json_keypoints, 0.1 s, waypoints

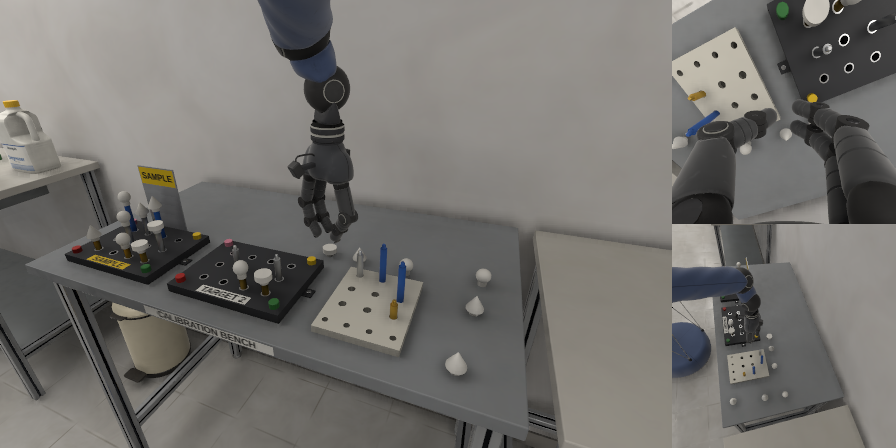R 670 -514 131, 1 3 -100, 42 91 3, 18, tips 0 -21 176, 15 19 178, -15 19 178. Base. Camera 101 -799 462, 81 38 -45, 42 -91 -2
{"arm": {"points": [669.4, -516.9, 251.3, 662.3, -530.9, 130.8, 678.2, -496.7, 131.8], "thumb": [0.0, -20.7, 176.3], "index": [15.2, 19.5, 178.0], "middle": [-15.2, 19.5, 178.3]}, "base": [0.0, 0.0, 0.000]}

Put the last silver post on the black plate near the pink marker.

{"arm": {"points": [688.2, -570.3, 230.9, 681.2, -586.2, 110.7, 696.8, -552.6, 111.1], "thumb": [0.0, -20.8, 176.3], "index": [15.2, 19.4, 177.7], "middle": [-15.2, 19.9, 177.6]}, "base": [0.0, 0.1, 0.000]}
